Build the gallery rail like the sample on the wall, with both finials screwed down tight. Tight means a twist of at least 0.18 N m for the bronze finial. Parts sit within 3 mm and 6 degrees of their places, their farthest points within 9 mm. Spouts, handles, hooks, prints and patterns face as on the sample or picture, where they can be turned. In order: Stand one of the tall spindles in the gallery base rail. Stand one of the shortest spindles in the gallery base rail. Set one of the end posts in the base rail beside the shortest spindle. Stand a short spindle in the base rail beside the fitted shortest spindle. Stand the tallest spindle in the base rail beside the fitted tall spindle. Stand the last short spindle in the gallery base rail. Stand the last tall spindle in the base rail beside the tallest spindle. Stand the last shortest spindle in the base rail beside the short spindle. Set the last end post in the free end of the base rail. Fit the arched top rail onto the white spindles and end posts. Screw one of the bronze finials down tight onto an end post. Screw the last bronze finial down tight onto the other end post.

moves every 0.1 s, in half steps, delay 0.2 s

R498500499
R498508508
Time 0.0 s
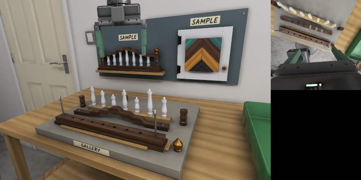C517 R492512371500600500600500495110e426443307

R496522522500502500460
R494540542500508500460
R492556558500518500460
R489568568500526500460
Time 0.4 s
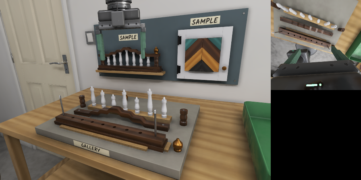C517 R491515374500600500600500493097e426443309

R490572572500528500460
R490572574502526501474
R490572574502526499500
R491570570501526498500
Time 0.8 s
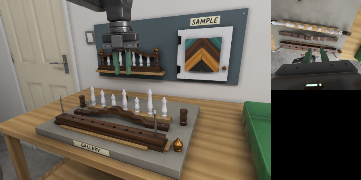C517 R489530389500600499597500475022e432445320

R492568566500526500500
R493556548502518501500
R495542524502508501500
R496524505
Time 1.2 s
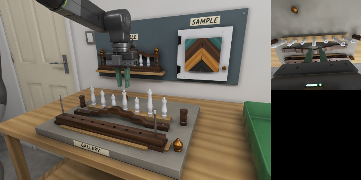C517 R488546405500600499590500457022e437449335

R498510499
hold
hold
hold
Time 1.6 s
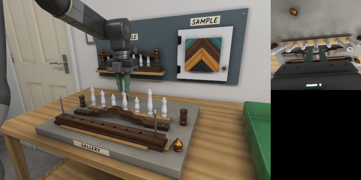C517 R487551406500600500589500455022e439451339

hold
R499496498
R497496497
hold
R499498498
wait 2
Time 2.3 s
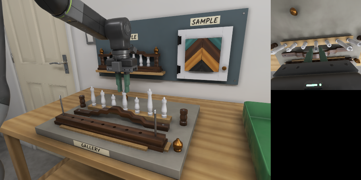C517 R487550406500600500589500455022e439451339

hold
R501500498500500500478
hold
hold
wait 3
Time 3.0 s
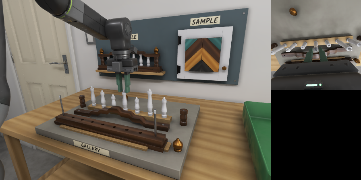C517 R487550406500600500589500455022e439451339

hold
R498488499
R499472498
R494450490
R488432476
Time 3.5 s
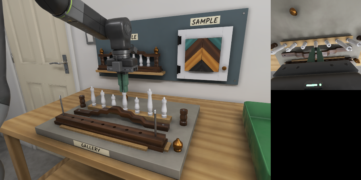C517 R487549406500600500589500455006e439451339

R482430453
R477444427
R480474407
R486506396
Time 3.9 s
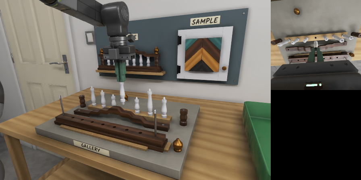C517 R485537401500600500589500455006e435447330

R488524395
R489528399
R492528419
R494526448
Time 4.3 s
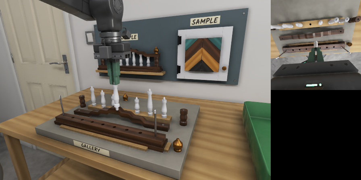C517 R482536380500600500589501455006e428444313

R496520476
hold
R501500498
hold
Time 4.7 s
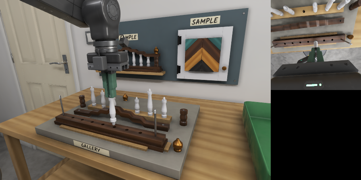C517 R481542367500600500589500455006e424443306

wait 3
R499500502
hold
hold
R498500501
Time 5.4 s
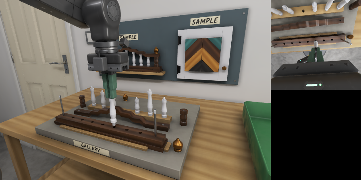C517 R481542367500600500589500455006e424443306

hold
R500500500
R501502498
R501506498
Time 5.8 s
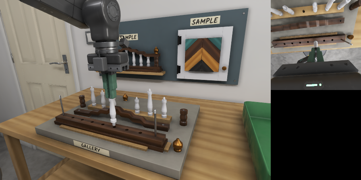C517 R481542368500600500589500455006e425443307

R501512498
R500516500
R498520499
R498522501
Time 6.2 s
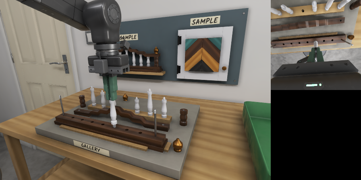C517 R481544367500600500589500455006e425443307

R498524501
R498524501
R498520499
hold
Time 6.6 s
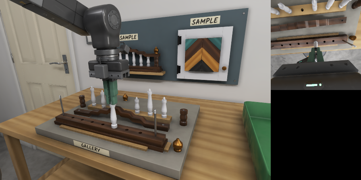C517 R481547368500600500589500455006e426443309

hold
R498508499
R498500499500500500516
R498498499
hold
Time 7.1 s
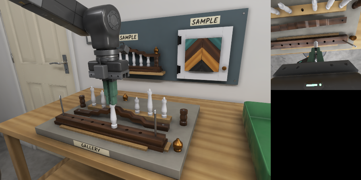C517 R481547368500600500589500455006e426443309

hold
hold
hold
R501498502
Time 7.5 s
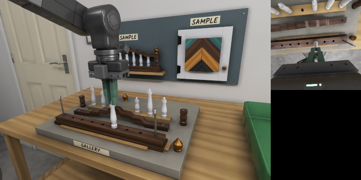C517 R481547368500600500589500455021e426443308

R506490514
R516486532
R530494556
R542510578
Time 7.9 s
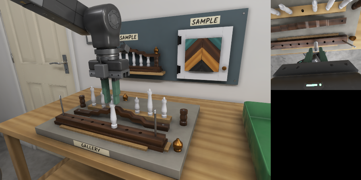C517 R481546369500600500589500455022e426443309

R550524587
R550530587
R550532582500500500500
R543532575
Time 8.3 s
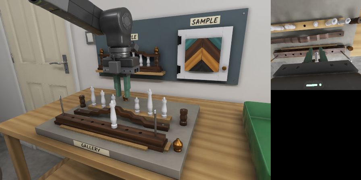C517 R490548384500600500589500455022e435446324

R528530549
R512526522
R503516505
hold
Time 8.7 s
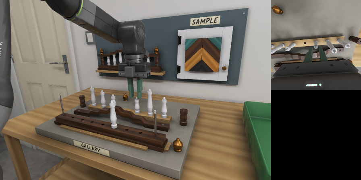C517 R499555400499600499589500455022e444452340

hold
hold
hold
hold
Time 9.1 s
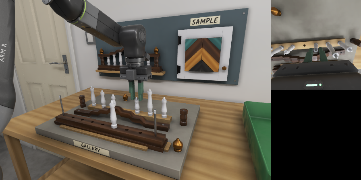C517 R500557400500600500589500455022e445453341

R497498495
hold
hold
R498498499
hold
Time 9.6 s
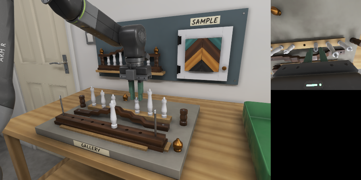C517 R500557400500600500589500455022e445453341

hold
hold
R499498498500500500478
hold
R498498499
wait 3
R499496498
R499482498
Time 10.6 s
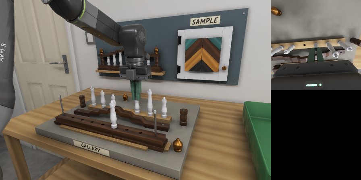C517 R500557400500600500589500455006e445453341

R500466494
R502460469
R506464441
R511472416
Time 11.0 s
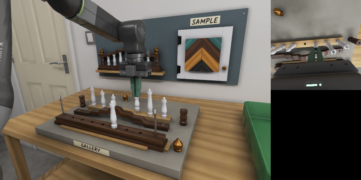C517 R500552399500600500590500455006e444452339

R513480402
R513482396
R511484395
R501492399
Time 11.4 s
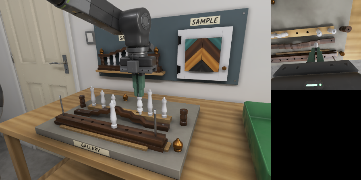C517 R503547381499600500589501455006e441448328

R491502406
R485512434
R487518465
R493514488
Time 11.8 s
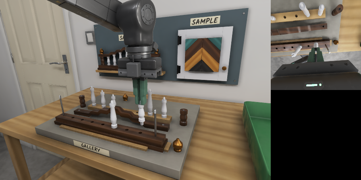C517 R503546360500600500589501455006e435445315

hold
hold
hold
hold
hold
